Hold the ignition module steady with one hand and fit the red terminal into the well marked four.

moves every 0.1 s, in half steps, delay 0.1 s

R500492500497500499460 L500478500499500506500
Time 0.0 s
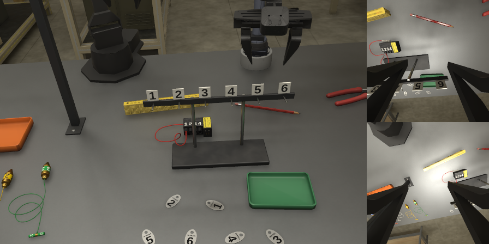C538 R460574454500600501598501481066 L541598421502600501598499480066

R506496501497502495460 L494486506499496506500
R512504504498508489460 L487498513502488506500
R531522504501514480460 L473512525503476508500
R550544501506522472466 L460522538505466511500
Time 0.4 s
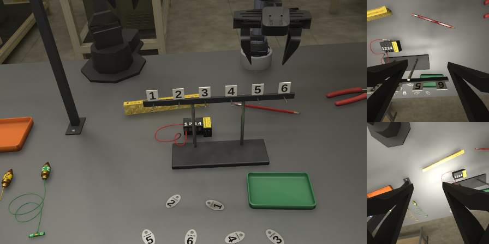C538 R462575454502600502598498479044 L540599422500600501599500484066

R569556496511528465500 L451522546504456514500
R582560490513530458500 L445512552503450519500
R589562483517532456500 L443508549501446523500
R592558476518534455500 L446512545499444524500
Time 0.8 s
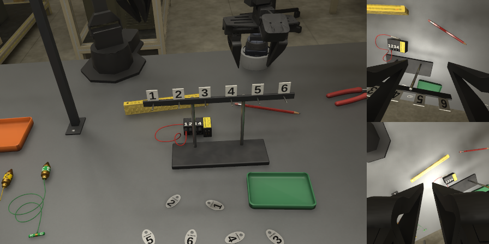C538 R472584453521598506592483464014 L533604428494600503599506511066

R590554473518536455500 L447510539500442526500
R586550471518538455500 L449506535500442529500
R578546469518536458500 L451500531501442531500
R570542469518534462500 L454498528501444531500
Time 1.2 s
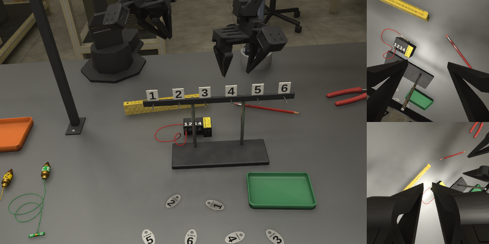C538 R486593449545589510577467445014 L525613434484599500589514544066

R555532474515530469500 L454496525502444532500
R539522480513524475500 L455494522505446533500
R525512486508516483500 L458494520507446536500
L459492517509446537500
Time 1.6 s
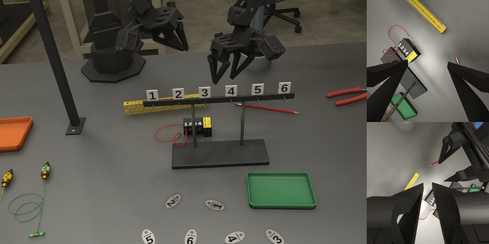C538 R495599445560580509561462431014 L518620438473596496567522571066

L460490512511448538500
L461488506513450539500
L463486498514450541500
L465484489517450541500
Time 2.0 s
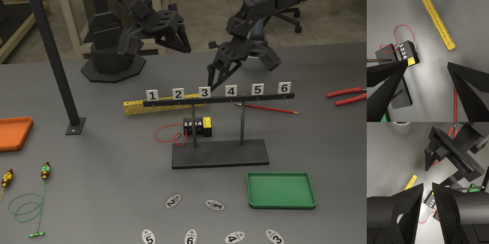C538 R496600445562578509559461429014 L513626440460591493538524589066

L466492484520450539500
L469506477522450538500
L474510467523452535500
L478510459522456534500
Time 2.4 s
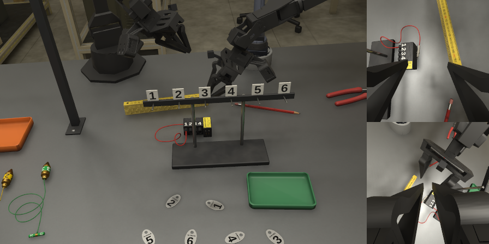C538 R496600445562578509559461429014 L508631439447584490506516599066

L483508459517466527500
L488504463513474520500
L492498472509482513500
hold
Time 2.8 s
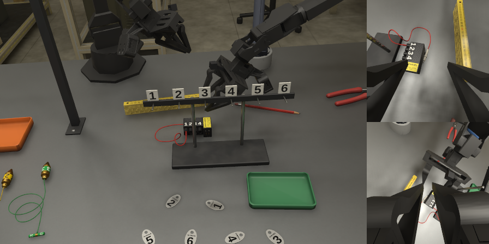C538 R496600445562578509559461429014 L506634433438578487486506599066

hold
hold
L496488498500500504500
L493486490
L493482481
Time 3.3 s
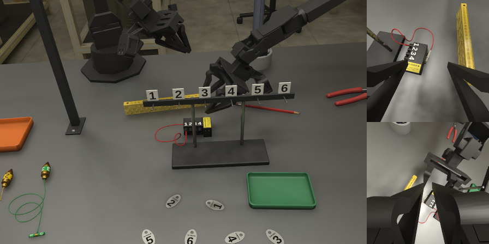C538 R496600445562578509559461429014 L505634432438577487483504599066

L495484467
L495484458500500504500
L495490456
L494494461502500503500
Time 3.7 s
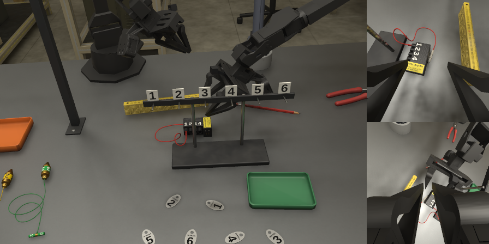C538 R496600445562578509559461429014 L505634429438577487484503599066

L492500469
L493506481
L495520489501500502500
L498528494501500502500
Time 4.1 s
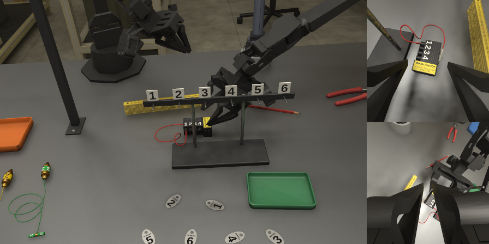C538 R496600445562578509559461429014 L506638424438578489485502599066

L498528494
L500522493501500502500
L498510494
L497500492
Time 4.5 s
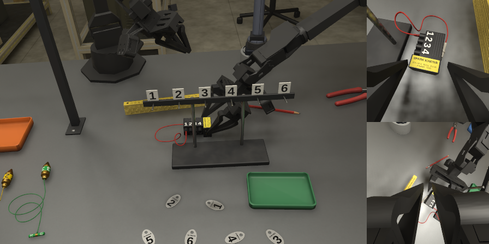C538 R496600445562578509559461429014 L506644424439579490485502599066

L497494495499498503500
L497490495499498503460
L497488495499498503460
L497488495499500503460
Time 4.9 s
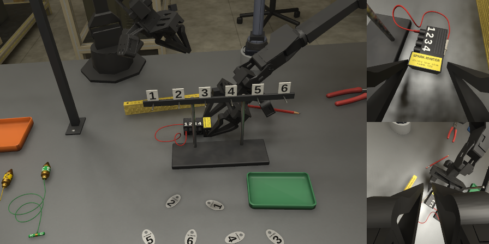C538 R496600445562578509559461429014 L506645424439579490485501599060

L495488496499500503460
L495488496499500503490
L495488496499500503490
L495488496499500503490
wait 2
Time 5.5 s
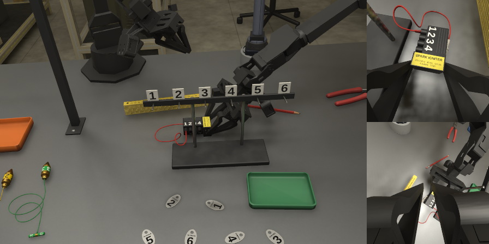C538 R496600445562578509559461429014 L506645424439579490485501599046

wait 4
L493470507497500507500
L489456516497500509500
L489452526
L488452534495502508510
L487452532495504508506
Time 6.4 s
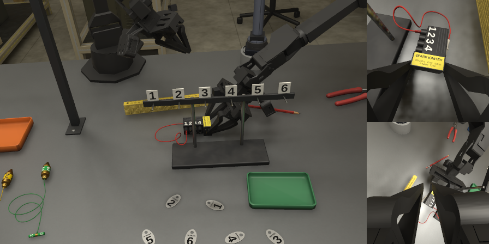C538 R496600445562578509559461429014 L506645425439578489484501599046

hold
L488448508497502509500
L488450500
L489458498500508507500
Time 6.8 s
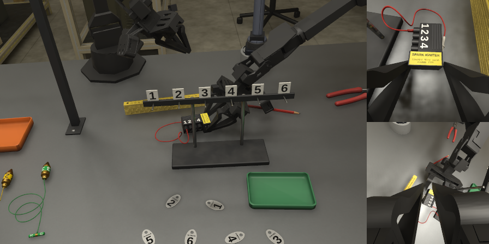C538 R496600445562578509559461429014 L506646428439579490486502599052

L488468496502516506500
L487470494503522505500
L487470491506522506500
L488476493506514506460
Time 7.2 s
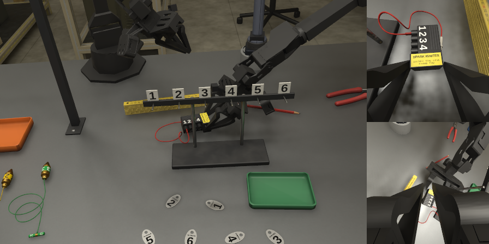C538 R496600445562578509559461429014 L506645429439579496496501600052

L490478495503506505460
L491478497503500505460
L489478498500500504490
L491478497500500504490
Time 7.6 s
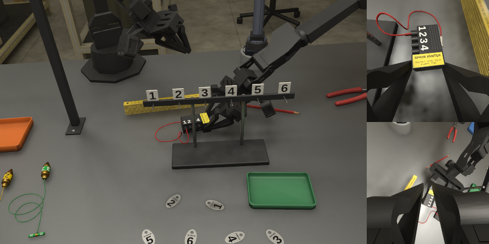C538 R495600445562578509559461429014 L506644428439579501500499600047

L491478497499500506490
hold
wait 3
L491480497498500504510
L491480497498500504509
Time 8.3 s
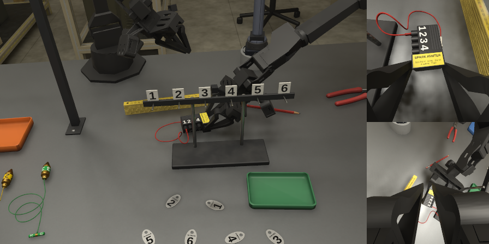C538 R495600445562578509559462429014 L506644428439579501500498600046

hold
L491478497499500506500
L489470498500496507500
L486456500499486510500
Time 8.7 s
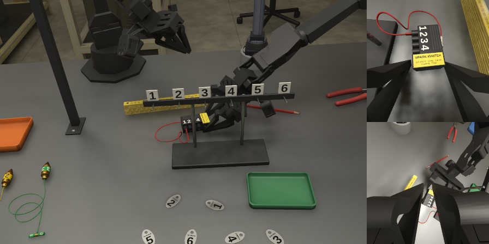C538 R495600445562578509559462429014 L506644428439579501500499600055

L484448501500478512500
L483448504500476512500
L483444506498482511460
L485442503498490511460
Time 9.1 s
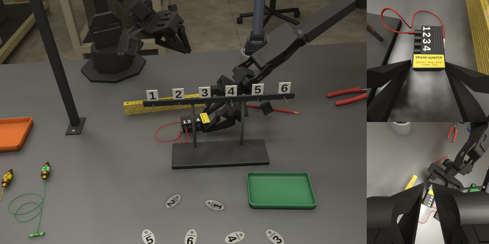C538 R495600445562578509559462429014 L505645428438579496488496599055

L487444499497496509460
L489444498497500509460
L489444498497500509490
L489444498497500509490
L489444498497500509490
hold
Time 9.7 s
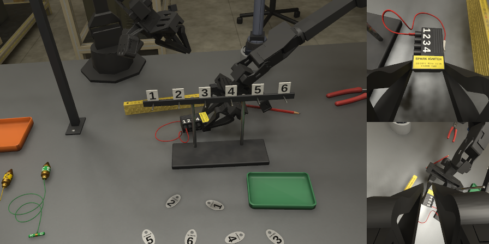C538 R495600445562578509559462429014 L505644429438579494485496599045

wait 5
L488432496492506510500
L485416495488514508500
L490392499482526505500
L493368504476534504500
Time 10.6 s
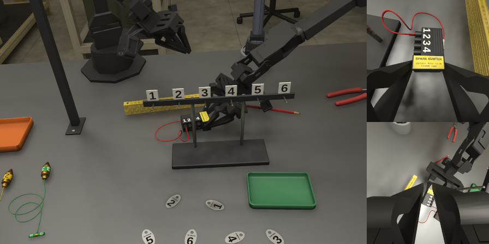C538 R495600445562578509559462429014 L505644429440580495490498599045

L500352512473542503500
L509352521471546502500
L514360525469550501500
L515368524467550500500
